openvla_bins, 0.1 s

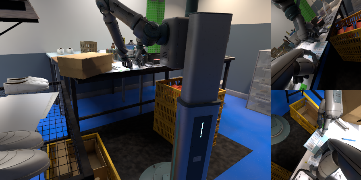R 49 -212 1446, 41 76 50, -79 57 -21, 8, tips 15 28 122, 15 66 122, 7 36 87, -9 31 78, -18 32 70. L -54 -148 1338, 2 89 45, -20 44 -87, 0, tips 33 -78 94, 29 -110 116, 5 -29 74, -8 -26 69, -19 -28 65. Camera 1083, 1 -95 -32

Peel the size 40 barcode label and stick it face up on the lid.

127 128 128 128 128 128 22 128 128 128 128 128 128 128 128 128 128 128 128 128 128 128 128 128 128 128 128 128 0 128 128 128 128 128 128 128 128 128 128 128 128 128 128 128
